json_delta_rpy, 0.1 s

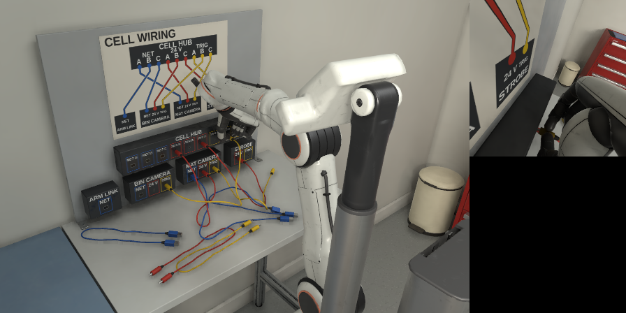R 689 -202 158, 31 1 -95, 2 -100 0, 0, tips 23 53 154, 26 78 157, 9 64 89, -15 62 79, -31 59 72. Base. Camera -317 573 772, 69 -55 -47, -62 -79 1

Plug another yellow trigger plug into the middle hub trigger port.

{"arm": {"position": {"x": 2.1, "y": 0.0, "z": 0.2}}}
